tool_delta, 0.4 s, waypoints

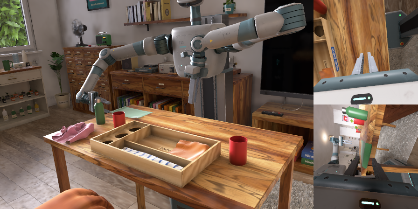R -331 456 1559, 76 14 -63, -11 99 9, 50. L 145 330 1162, -14 98 10, 64 1 77, 16. Base. Camera 460, -2 28 96, 100 6 0

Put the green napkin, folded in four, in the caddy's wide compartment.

R498511538511500499500 L500500500 B500500500
